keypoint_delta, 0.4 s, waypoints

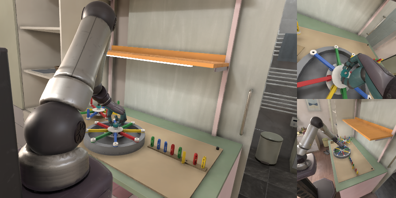R -135 388 911, -2 100 9, 94 -1 33, 21, tips 14 27 124, 24 63 125, 6 63 125, -10 40 66, -21 39 59. Base. Camera 483, 2 26 97, 100 -8 0

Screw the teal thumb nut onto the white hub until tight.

R499501499519498525480502470t505537484i497480492m499483492r500500496l501501495 B500500500
